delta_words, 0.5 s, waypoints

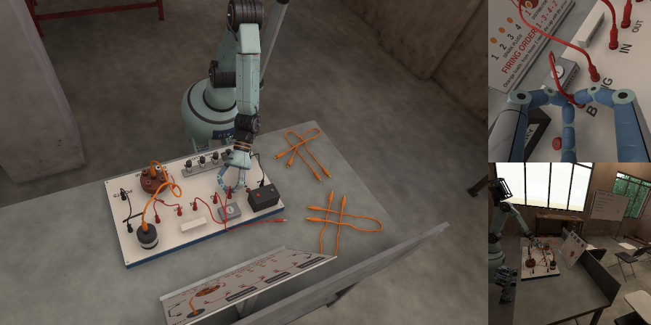R 55 978 621, -17 59 -79, -38 70 60, 8, tips 0 -10 132, 14 8 133, -10 3 130. Base. Camera 1047, 8 79 61, 99 -10 0

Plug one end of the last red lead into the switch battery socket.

R down 6 close 8t500512490i480490483m514495491 B500500500
